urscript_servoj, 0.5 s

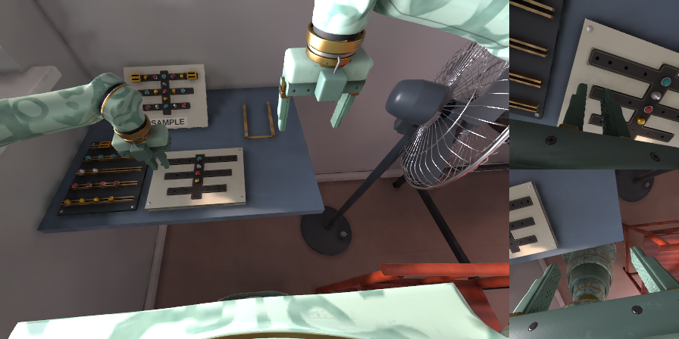R joints 104 35 -80 113 -124 125 35, 421 -127 242, 0 0 -100, 0 -100 0, 90. L joints 89 46 -97 101 -126 93 -146, 486 225 52, 0 -2 -100, 9 -100 2, 19. Torso joints 311. Base. Camera 147 -5 506, 55 -4 -83, -8 -100 0
servoj([1.8165, 0.6191, -1.3999, 1.9784, -2.1615, 2.1784, 0.6193]) # right
rq_move(47) # right
servoj([1.5617, 0.8050, -1.6907, 1.7667, -2.1957, 1.6148, -2.5525]) # left
rq_move(210) # left
set_torso([0.311])
set_base([0.000, 0.000, 0.0000])

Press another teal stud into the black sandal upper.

servoj([1.5610, 0.9174, -1.6690, 1.4731, -2.1039, 1.5823, -2.6795]) # left
set_base([0.000, 0.000, 0.0003])
